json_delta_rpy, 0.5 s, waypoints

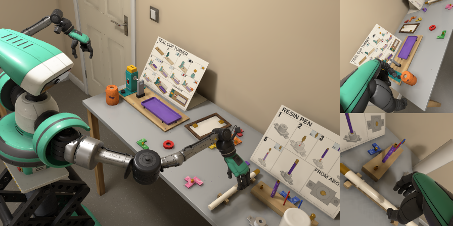R 582 -604 85, 1 1 -100, 14 -99 -1, 44, tips 15 17 124, 21 76 125, 4 76 125, -13 77 122, -28 79 109. L 403 301 313, -1 0 -100, -82 58 1, 37, tips 15 -11 124, 15 -82 125, 6 -43 74, -10 -40 66, -21 -39 59. Base. Camera -228 -1032 1068, 54 58 -61, 76 -65 6

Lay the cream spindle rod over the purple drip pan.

{"right": {"position": {"x": 0.0, "y": 2.3, "z": -54.5}, "rotation": {"roll": 0.2, "pitch": 0.4, "yaw": -0.4}, "grip": 0.45, "thumb": {"thumb_x": 0.2, "thumb_y": -0.1, "thumb_z": 0.0}, "index": {"index_x": 0.0, "index_y": -0.3, "index_z": 0.0}, "middle": {"middle_x": 0.0, "middle_y": -0.1, "middle_z": 0.0}, "ring": {"ring_x": 0.0, "ring_y": -0.2, "ring_z": 0.0}, "little": {"little_x": 0.1, "little_y": 0.5, "little_z": 0.0}}, "left": {"position": {"x": -0.1, "y": 0.3, "z": 0.1}, "grip": 0.39, "thumb": {"thumb_x": 0.2, "thumb_y": 0.8, "thumb_z": -0.1}, "index": {"index_x": 0.0, "index_y": 0.1, "index_z": 0.0}, "middle": {"middle_x": 0.0, "middle_y": -0.2, "middle_z": -0.6}, "ring": {"ring_x": -0.1, "ring_y": -0.1, "ring_z": -0.5}, "little": {"little_x": 0.3, "little_y": 0.0, "little_z": -0.2}}}
